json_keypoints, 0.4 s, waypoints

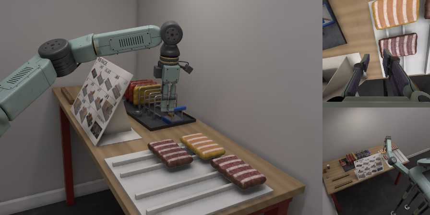R 813 120 175, 2 8 -100, -16 -98 -8, 34. Base. Camera 363 -736 505, 43 84 -34, 90 -44 5
{"arm": {"points": [810.9, 109.9, 294.8, 817.4, 146.1, 177.5, 808.8, 93.3, 173.0]}, "base": [0.0, 0.0, 0.000]}

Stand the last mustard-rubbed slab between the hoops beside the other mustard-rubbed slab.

{"arm": {"points": [819.7, 62.3, 249.9, 871.5, 114.4, 146.4, 815.9, 57.4, 123.1]}}
